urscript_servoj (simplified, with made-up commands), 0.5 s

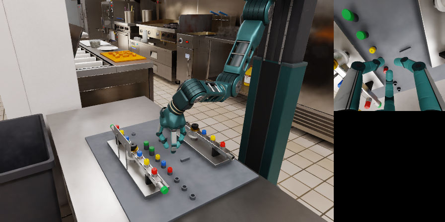R joints -22 32 75 -39 -94 -112, 561 117 91, 0 0 -100, -59 80 0, 27, tips 0 -22 152, 19 11 153, -19 11 153. Torso joints 637. Base. Camera 937 762 571, -44 -80 -41, -88 48 0
servoj([-0.3783, 0.5586, 1.3032, -0.6750, -1.6336, -1.9519])
rq_move(208)
set_thumb([0.000, -0.022, 0.152])
set_index([0.019, 0.011, 0.153])
set_middle([-0.019, 0.011, 0.153])
set_torso([0.637])
set_base([0.000, 0.000, 0.0000])

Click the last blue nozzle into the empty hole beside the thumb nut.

servoj([-0.3636, 0.7569, 0.7592, -0.7011, -1.4424, -1.6382])
